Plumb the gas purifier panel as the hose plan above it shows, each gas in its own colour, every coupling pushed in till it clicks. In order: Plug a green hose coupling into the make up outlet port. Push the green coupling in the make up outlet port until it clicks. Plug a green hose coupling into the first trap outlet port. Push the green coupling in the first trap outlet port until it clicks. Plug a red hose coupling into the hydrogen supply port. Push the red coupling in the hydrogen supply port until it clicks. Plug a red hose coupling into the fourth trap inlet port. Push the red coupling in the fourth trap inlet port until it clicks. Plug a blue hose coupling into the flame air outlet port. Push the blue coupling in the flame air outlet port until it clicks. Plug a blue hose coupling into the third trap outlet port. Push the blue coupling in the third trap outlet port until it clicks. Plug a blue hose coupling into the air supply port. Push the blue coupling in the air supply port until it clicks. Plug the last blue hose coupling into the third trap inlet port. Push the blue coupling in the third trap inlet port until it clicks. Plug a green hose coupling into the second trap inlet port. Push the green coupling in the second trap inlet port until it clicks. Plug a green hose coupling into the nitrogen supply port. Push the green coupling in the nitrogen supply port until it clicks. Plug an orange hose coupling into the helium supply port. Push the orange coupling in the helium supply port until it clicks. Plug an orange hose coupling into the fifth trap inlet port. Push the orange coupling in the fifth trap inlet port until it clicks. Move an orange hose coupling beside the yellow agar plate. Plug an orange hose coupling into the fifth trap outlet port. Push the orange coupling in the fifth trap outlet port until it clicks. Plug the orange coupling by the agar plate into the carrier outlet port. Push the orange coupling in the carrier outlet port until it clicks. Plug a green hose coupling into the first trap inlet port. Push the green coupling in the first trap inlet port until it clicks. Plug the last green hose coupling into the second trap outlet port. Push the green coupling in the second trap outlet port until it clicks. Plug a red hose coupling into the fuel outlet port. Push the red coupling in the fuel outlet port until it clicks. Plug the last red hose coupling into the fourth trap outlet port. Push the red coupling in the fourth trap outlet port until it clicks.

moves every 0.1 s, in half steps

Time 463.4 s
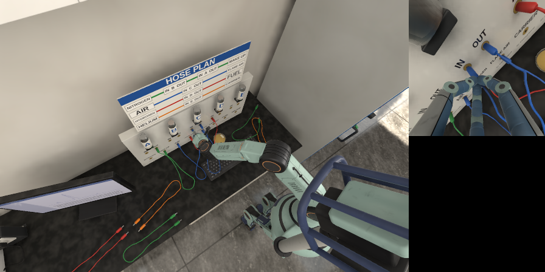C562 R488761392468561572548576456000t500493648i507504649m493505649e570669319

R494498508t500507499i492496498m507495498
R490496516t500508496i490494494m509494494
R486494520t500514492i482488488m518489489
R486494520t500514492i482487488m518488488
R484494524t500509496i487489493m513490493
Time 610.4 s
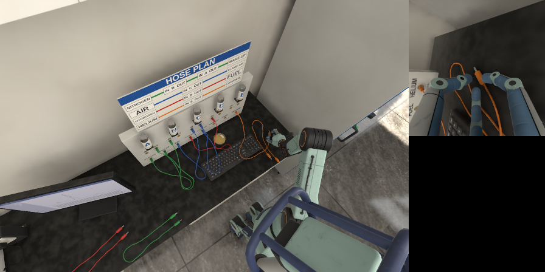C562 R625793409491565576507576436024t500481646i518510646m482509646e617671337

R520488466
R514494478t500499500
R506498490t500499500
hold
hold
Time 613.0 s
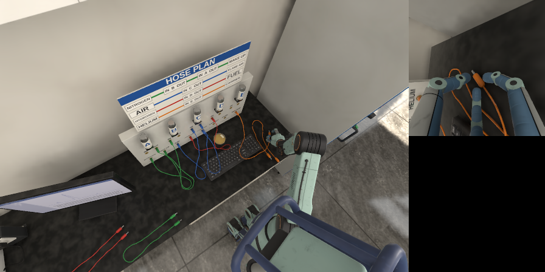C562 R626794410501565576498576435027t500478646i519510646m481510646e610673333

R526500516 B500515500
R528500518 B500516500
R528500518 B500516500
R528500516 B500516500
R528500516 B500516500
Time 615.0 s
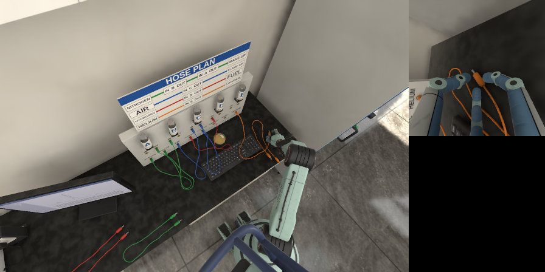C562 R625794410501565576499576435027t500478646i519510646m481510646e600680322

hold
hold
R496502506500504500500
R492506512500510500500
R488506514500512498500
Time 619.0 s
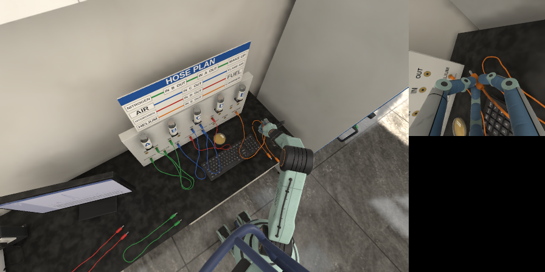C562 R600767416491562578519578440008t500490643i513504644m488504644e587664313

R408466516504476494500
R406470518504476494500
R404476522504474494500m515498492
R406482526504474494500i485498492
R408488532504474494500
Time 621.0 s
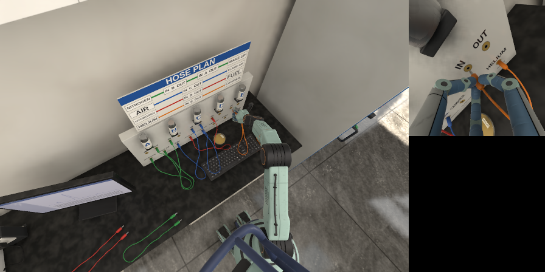C562 R555761436468560573548577457008t500490643i513505644m488504644e572672320

R492500514i480497489
R496500508
R498500506
R498500506m520496488
hold
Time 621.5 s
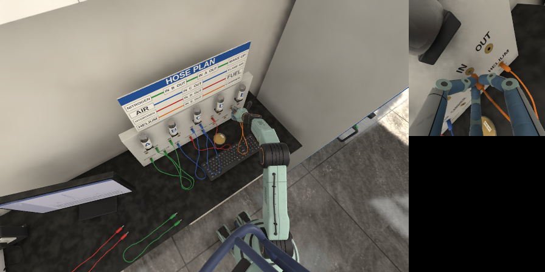C562 R553761439468561572548576457008t500491643i513505644m488504644e571674322

R498498502
hold
R500500500t500501500
Rm521496488
hold
R498500502
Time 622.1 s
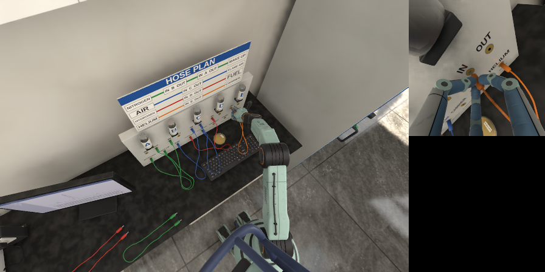C562 R553761439468561572548576457008t500490643i513505644m488504644e571674322

R498500504
R496502506
R494502510
R492502512m520497489
R492502512
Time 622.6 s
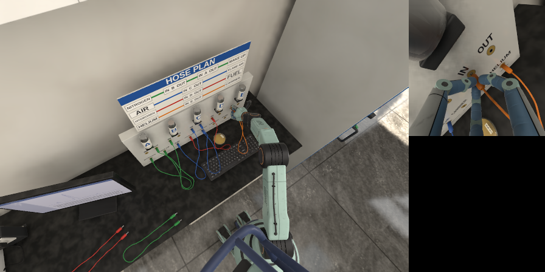C562 R552761440468561572548576457007t500491643i513505644m488505644e571675322

Rt500499500
R496502506
hold
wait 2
Ri480497489
R496502502i490498495m510498495
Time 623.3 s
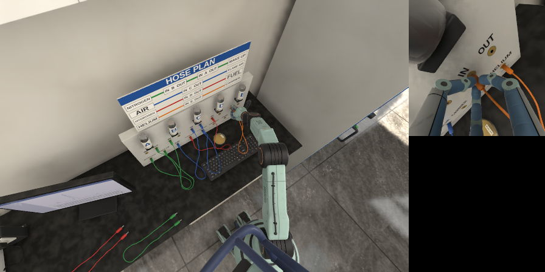C562 R552761441468561572548576456008t500490642i513505644m488506644e570676323

R498502500i499500500m501500500
R500500498t500498500i501501500m499501500
R502500496
R508500486
R518496470
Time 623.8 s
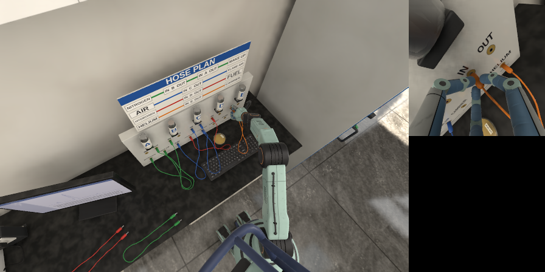C562 R553761439468561572548576457013t500488643i515506644m486506644e571674322

R518494470
Rt500497502i500501501m499501501
Rt500495503i502502502m497502502
R500500500t500494503i502503502m497503502
Rt500500503i498500502m502500502
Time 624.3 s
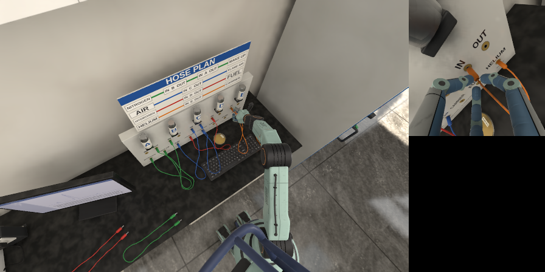C562 R555761435468561572548576457018t500484645i515508645m485508646e572671320

Rm503499501
Rt500504501
Rt500506500i495497500m505497500
Rt500506500i495497500m505497500
Rt500506500i495497500m505497500
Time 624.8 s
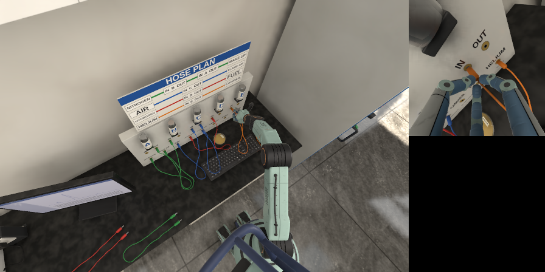C562 R555760435468561572548576457007t500490647i511506647m489506647e572671320

Rt500506500i495497500m505497500
Ri495497500m505497500
Rt500503498i497498498m503498498
Rt500509495i490494494m510494494
R496498504t500515492i482490488m518490488
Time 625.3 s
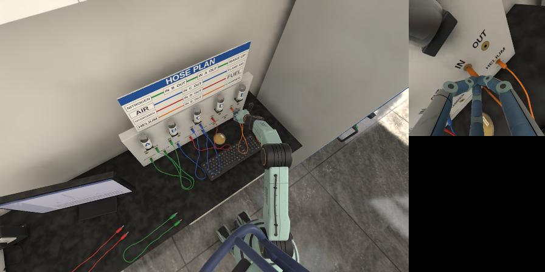C562 R555760435468561572548576457000t500494647i507504647m493504647e572671320

R492496512t500519489i478487484m522487484
R488494516t500518490
R484494518t500515491i481487486m519487486
R482494522t500510495i486490491m514489491
R482494524t500505498i492492495m508491495
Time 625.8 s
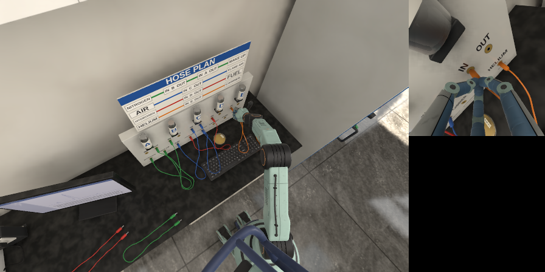C562 R554759437469562572548576456000t500498646i506508647m495509647e571672320

R480496526t500504498i492491495m508490495
R480500524
R486502518
hold
hold
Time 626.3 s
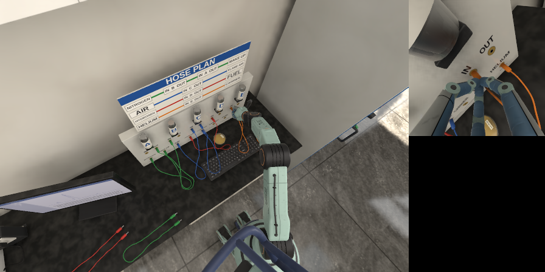C562 R553758439469562572548575455002t500499645i507510648m492510649e570673321

hold
R496500504t500501499i492491495m509491494
R504498494t500492500i500496497m502495496
R512494482t500483501i508501499m492501498
R518486474t500482501i512504499m488504499
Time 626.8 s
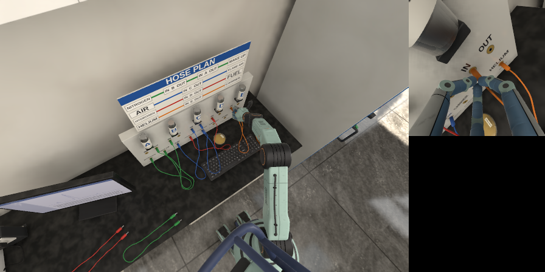C562 R554757436468561572548576456009t500487646i510508646m490507646e571671319

R518478472
R516474476
R512470480
R510470482
R506480490
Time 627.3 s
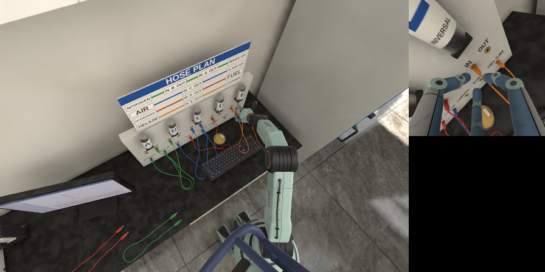C562 R558750430468561572548576457028t500478647i519511646m481511647e573663313

hold
hold
hold
R504496486500492494500
R504490472502484488500
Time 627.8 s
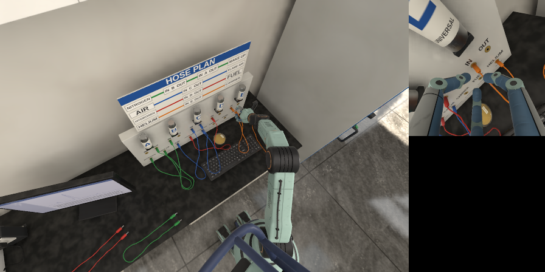C562 R558749428467562571552575459028t500478647i519511646m481511647e573662312

R502490466502476484500
R500498462502470482500
R500504462502468482500
R500508464500466482500
R500512464500466480500
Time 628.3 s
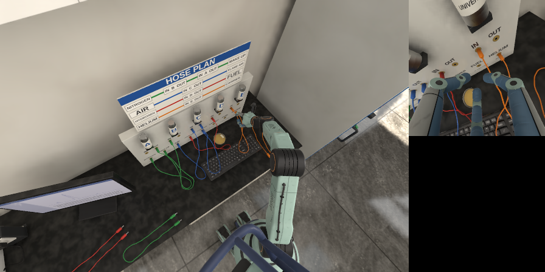C562 R558749418459567562573564479028t500478647i519511646m481511647e575658308

R500514462500466480500
R500516462498468482500
R502516464498468484500
R504518464498466484500
R506520462498466484500
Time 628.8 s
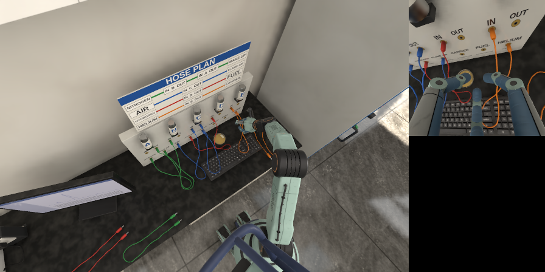C562 R559754407454575548586550504028t500478647i519511646m481511647e576657307

R508522462498466484500
R508522462498466486500
R508524462496466486500
R510524462496464486500
R512524464496464488500
